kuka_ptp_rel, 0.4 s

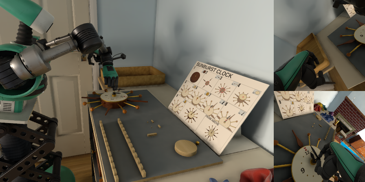R joints 129 -2 -115 83 107 -106 159, 482 0 95, 0 -2 -100, 9 -100 2, 3, tips 17 33 106, 18 57 109, 7 44 63, -10 42 57, -22 42 51. L joints 134 95 -101 138 78 -79 45, 425 298 168, -1 1 -100, -100 -1 1, 13, tips 18 -27 107, 17 -67 108, 6 -44 74, -10 -40 66, -22 -39 59. Torso joints 163. Base. Camera 291 -984 457, 30 89 -34, 95 -30 3

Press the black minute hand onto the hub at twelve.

R: PTP_REL {A1 0.11, A2 -0.35, A3 0.37, A4 -0.18, A5 0.22, A6 -0.36, A7 0.22}
R: GRIP(0.0)
L: PTP_REL {A1 0.03, A2 0.19, A3 0.04, A4 0.12, A5 0.03, A6 -0.03, A7 -0.07}
L: GRIP(13.4)
